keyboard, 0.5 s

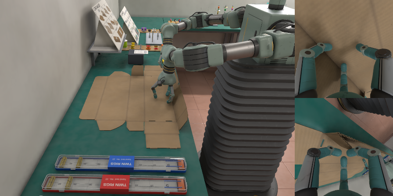R 134 566 1331, 1 91 -42, 2 -42 -91, 14, tips 0 -15 133, 12 9 133, -13 7 133. L 102 617 1074, -10 99 0, -99 -10 -1, 70, tips 0 43 145, 37 -21 145, -37 -22 145. Base. Camera 1436, 1 50 86, 100 -2 0

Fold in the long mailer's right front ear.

R> a15 r41 w43 index 0 -1 0 L> z6 index 0 -1 0 middle -1 1 0
